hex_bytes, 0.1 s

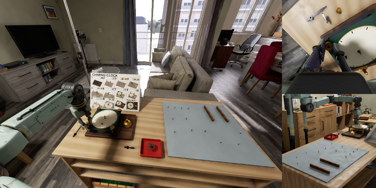R -329 511 430, 0 100 0, 60 0 80, 24. Base. Camera 605, 0 56 83, 100 0 0

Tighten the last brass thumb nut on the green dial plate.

7FB804801802800AC8E0D800800800
